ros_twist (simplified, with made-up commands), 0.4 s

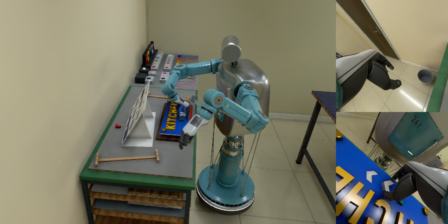R 385 -17 895, 0 0 -100, -98 20 0, 23, tips 15 20 125, 14 72 125, 6 45 63. L 479 639 1151, 15 -14 -98, -67 -74 0, 24, tips 15 -20 124, 15 -75 126, 6 -43 74. Base. Camera 649 1515 1820, -9 -86 -50, -100 9 2

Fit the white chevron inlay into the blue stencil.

right_twist: {linear: {x: 0.000, y: 0.001, z: 0.037}, angular: {x: 0.00, y: 0.00, z: 0.00}}
right_gripper: {position: 0.029}
right_thumb: {thumb_x: 0.000, thumb_y: -0.007, thumb_z: 0.000}
right_index: {index_x: 0.000, index_y: 0.010, index_z: 0.000}
right_middle: {middle_x: 0.000, middle_y: -0.005, middle_z: 0.017}
left_twist: {linear: {x: 0.000, y: 0.000, z: 0.000}, angular: {x: 0.00, y: 0.00, z: 0.00}}
left_gripper: {position: 0.025}
left_thumb: {thumb_x: 0.000, thumb_y: 0.000, thumb_z: 0.000}
left_index: {index_x: 0.000, index_y: 0.000, index_z: 0.000}
left_middle: {middle_x: 0.000, middle_y: 0.000, middle_z: 0.000}
cmd_vel: {linear: {x: 0.000, y: 0.000}, angular: {z: 0.000}}
